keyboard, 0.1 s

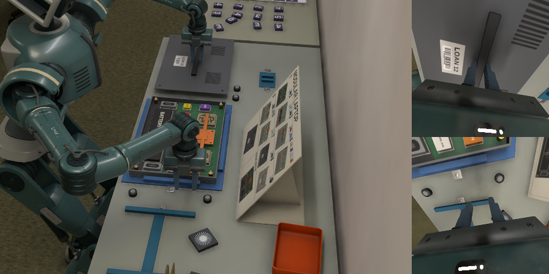R -36 1140 1156, 1 100 0, 100 -1 -5, 36. L -13 1186 1881, 0 100 -1, 99 0 -10, 19. Base. Camera 1220, 1 64 77, 100 -2 0

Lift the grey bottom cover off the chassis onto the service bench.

L> f7 x7
